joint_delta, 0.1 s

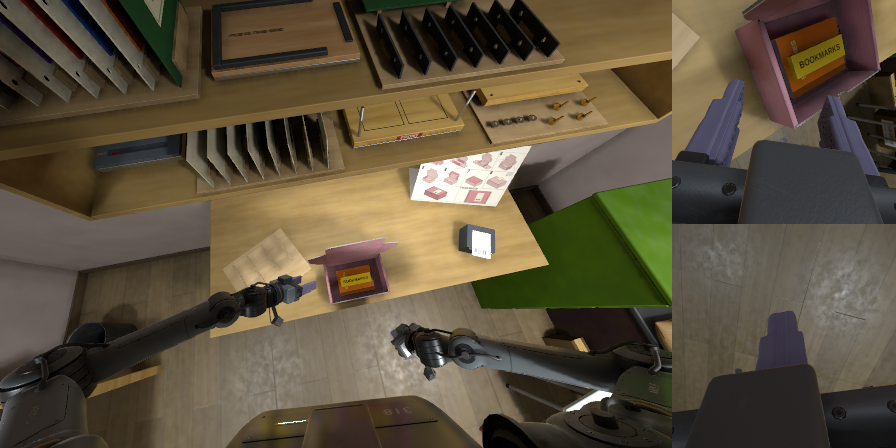R joints 4 63 -81 122 -11 -48 67, 122 -203 151, 8 19 -98, 49 -86 -12, 0. L joints 25 54 -84 109 -10 -16 85, 319 95 188, 28 -62 -73, -40 -77 50, 62. Torso joints 780. Base. Head -5 69. Camera 216 -5 1007, 36 -3 -93, -9 -100 0

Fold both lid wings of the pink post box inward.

R500499500499499500500501 L565526471485468585537500 B500500500
